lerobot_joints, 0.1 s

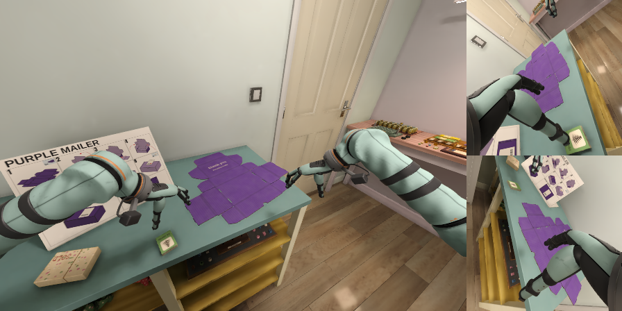R joints 63 60 -26 92 123 -98 5, 556 -226 159, 0 0 -100, 46 89 0, 81, tips 13 -10 103, 18 89 104, 3 90 105. L joints 61 65 -29 126 103 -96 59, 467 163 158, 0 0 -100, -80 60 0, 81, tips 13 10 103, 18 -89 104, 3 -90 105. Torso joints 206. Base. Head 0 20. Camera 180 0 502, 87 0 -50, 0 -100 0
{"right_j1.pos": 63.3, "right_j2.pos": 60.0, "right_j3.pos": -25.7, "right_j4.pos": 91.8, "right_j5.pos": 122.5, "right_j6.pos": -98.4, "right_j7.pos": 5.5, "right_grip.pos": 100, "right_thumb_x.pos": 12.6, "right_thumb_y.pos": -10.4, "right_thumb_z.pos": 103.3, "right_index_x.pos": 17.8, "right_index_y.pos": 89.1, "right_index_z.pos": 104.3, "right_middle_x.pos": 3.4, "right_middle_y.pos": 89.7, "right_middle_z.pos": 105.3, "left_j1.pos": 60.5, "left_j2.pos": 65.3, "left_j3.pos": -28.7, "left_j4.pos": 125.6, "left_j5.pos": 102.8, "left_j6.pos": -96.2, "left_j7.pos": 58.6, "left_grip.pos": 100, "left_thumb_x.pos": 12.7, "left_thumb_y.pos": 10.4, "left_thumb_z.pos": 103.3, "left_index_x.pos": 17.8, "left_index_y.pos": -89.1, "left_index_z.pos": 104.3, "left_middle_x.pos": 3.4, "left_middle_y.pos": -89.6, "left_middle_z.pos": 105.2, "t1.pos": 205.9, "forward.pos": 0.0, "left.pos": 0.0, "turn_left.pos": 0.0, "pan.pos": 0.0, "tilt.pos": 20.1}

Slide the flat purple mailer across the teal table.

{"right_j1.pos": 63.3, "right_j2.pos": 59.9, "right_j3.pos": -25.7, "right_j4.pos": 91.4, "right_j5.pos": 122.6, "right_j6.pos": -98.4, "right_j7.pos": 5.2, "right_grip.pos": 100, "right_thumb_x.pos": 12.6, "right_thumb_y.pos": -10.3, "right_thumb_z.pos": 103.3, "right_index_x.pos": 17.8, "right_index_y.pos": 89.0, "right_index_z.pos": 104.3, "right_middle_x.pos": 3.4, "right_middle_y.pos": 89.6, "right_middle_z.pos": 105.3, "left_j1.pos": 60.7, "left_j2.pos": 65.1, "left_j3.pos": -28.9, "left_j4.pos": 125.2, "left_j5.pos": 102.7, "left_j6.pos": -96.3, "left_j7.pos": 58.5, "left_grip.pos": 100, "left_thumb_x.pos": 12.7, "left_thumb_y.pos": 10.4, "left_thumb_z.pos": 103.3, "left_index_x.pos": 17.8, "left_index_y.pos": -89.1, "left_index_z.pos": 104.3, "left_middle_x.pos": 3.4, "left_middle_y.pos": -89.6, "left_middle_z.pos": 105.2, "t1.pos": 205.9, "forward.pos": 2.7, "left.pos": -2.8, "turn_left.pos": 0.3, "pan.pos": 0.0, "tilt.pos": 20.1}
